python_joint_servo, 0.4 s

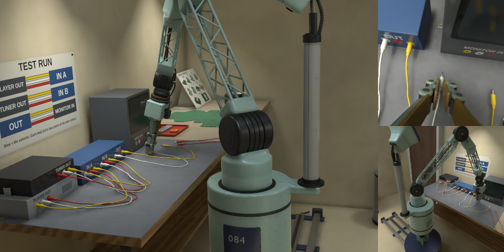R joints 135 34 119 36 19 -78, -440 -558 836, -1 -28 -96, -100 2 0, 10. Torso joints 16. Base. Camera 1545 311 1434, -92 -31 -23, -31 95 -5
arm.servo_j([2.361, 0.593, 2.070, 0.637, 0.332, -1.358])
arm.gripper.move(0.010)
torso.move(0.016)
base.move(0.000, 0.000, 0.000)

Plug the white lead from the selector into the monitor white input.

arm.servo_j([2.395, 0.583, 1.930, 0.455, 0.471, -1.195])
arm.gripper.move(0.000)
